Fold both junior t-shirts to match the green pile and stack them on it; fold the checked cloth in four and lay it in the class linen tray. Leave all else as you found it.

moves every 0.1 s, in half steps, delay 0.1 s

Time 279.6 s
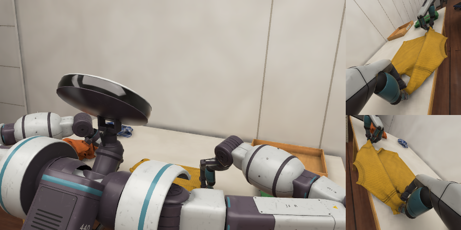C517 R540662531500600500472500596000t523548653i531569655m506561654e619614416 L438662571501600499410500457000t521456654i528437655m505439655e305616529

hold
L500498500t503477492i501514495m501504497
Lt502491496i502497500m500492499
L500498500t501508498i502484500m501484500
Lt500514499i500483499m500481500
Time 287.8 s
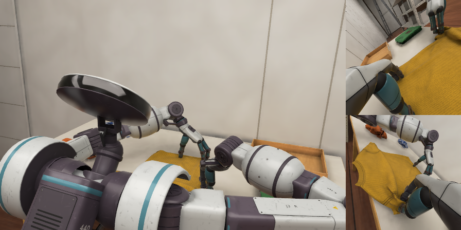C517 R540662531500600501472499596000t523548653i531569655m506561654e619614415 L530665616500600499408501540103t522504654i530382655m506379655e413632577

L517506526t499500500
L513506521501502502500
L507506512
Lt499500500
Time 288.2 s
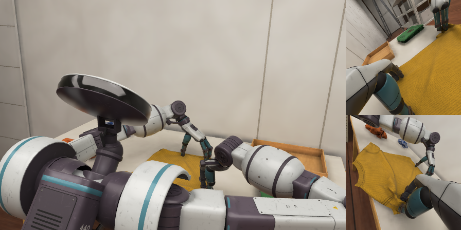C517 R540662531500600501472499596000t523548653i531569655m506561654e619614415 L533665621500600499409501541105t522505654i530381655m507380655e420630576

hold
hold
R503502503 L500506506
R506502509 L503506512
R505500513 L505506517
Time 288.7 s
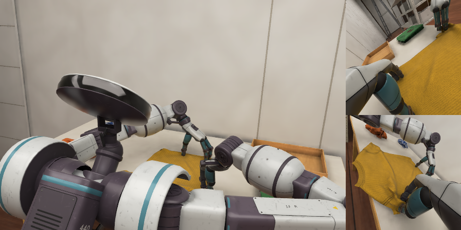C517 R540662531500600501472499596000t523549653i531569655m506561654e619614415 L533665622500600500409501541105t522505654i530381655m507379654e420630576

R509500516 L508506520
R509500516 L510506524
R509502516e501494508 L510506524
R509502518 L509506527
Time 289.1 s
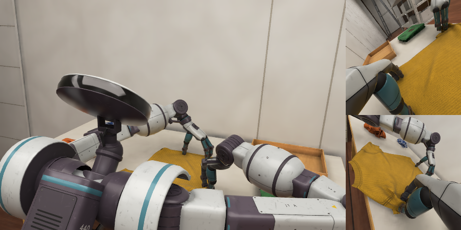C517 R541662534500600501472499596000t523549653i531569655m506561654e619614417 L535665625500600499409501541105t522505654i530381655m507379654e425629576

R509500518 L509506527
R509500518 L509506527
R509502518 L510506524
R509500518 L510506524
